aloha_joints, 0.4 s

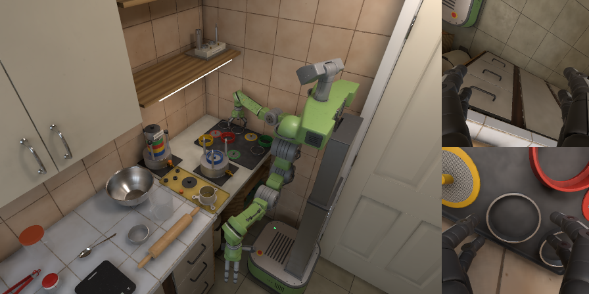R joints 11 32 38 31 135 127 90, 638 -300 54, 0 0 -100, 82 57 0, 95, tips 18 -56 147, 18 55 147, -18 55 147, -18 -55 147. L joints 91 -6 72 51 109 160 -44, 77 637 100, 0 0 -100, -45 89 0, 126, tips 18 74 147, 18 -74 147, -18 -74 147, -18 74 147. Torso joints 751. Base. Camera -210 1144 1221, 44 -64 -63, -82 -57 0
[1.581, -0.103, 1.262, 0.884, 1.905, 2.797, -0.774, 1.00, 0.018, 0.074, 0.147, 0.018, -0.074, 0.147, -0.018, -0.074, 0.147, -0.018, 0.074, 0.147, 0.184, 0.564, 0.665, 0.538, 2.359, 2.211, 1.567, 0.75, 0.018, -0.056, 0.147, 0.018, 0.055, 0.147, -0.018, 0.055, 0.147, -0.018, -0.055, 0.147, 0.751, 0.000, 0.000, 0.000]

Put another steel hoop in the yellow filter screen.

[1.581, -0.102, 1.262, 0.884, 1.905, 2.796, -0.774, 1.00, 0.018, 0.074, 0.147, 0.018, -0.074, 0.147, -0.018, -0.074, 0.147, -0.018, 0.074, 0.147, 0.186, 0.553, 0.601, 0.565, 2.405, 2.134, 1.612, 0.70, 0.018, -0.048, 0.147, 0.018, 0.051, 0.147, -0.018, 0.050, 0.147, -0.018, -0.051, 0.147, 0.751, 0.000, 0.000, 0.000]
